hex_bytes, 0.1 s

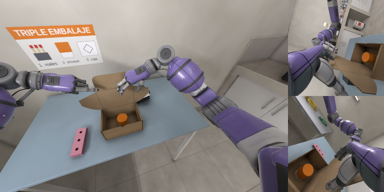R -70 294 361, -40 90 15, -82 -28 -50, 75, tips 15 2 124, 23 92 126, 6 92 126, -10 40 66. L -266 279 339, 31 76 58, -95 27 15, 72, tips 15 12 123, 15 -106 124, 6 -44 74, -10 -40 66. Base. Camera 530, 0 67 74, 100 0 0

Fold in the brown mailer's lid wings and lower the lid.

7A572A7BC7C473C7792F08008128008008008008007EE800800800800800800800800800800408800800800800800800800800800800800800800800800
